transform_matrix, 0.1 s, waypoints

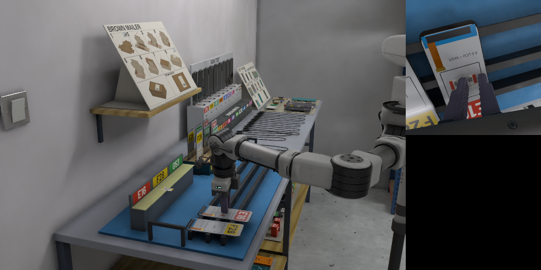R 754 -31 56, -7 -17 -98, -38 -91 18, 16. Camera 894 1137 632, -6 -96 -28, -100 6 -1
matrix: 0.923 -0.379 -0.069 0.754 -0.385 -0.907 -0.169 -0.031 0.002 0.182 -0.983 0.056; gripper: 0.016

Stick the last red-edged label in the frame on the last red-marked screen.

matrix: 0.923 -0.383 -0.045 0.755 -0.385 -0.917 -0.104 -0.029 -0.001 0.113 -0.994 0.058
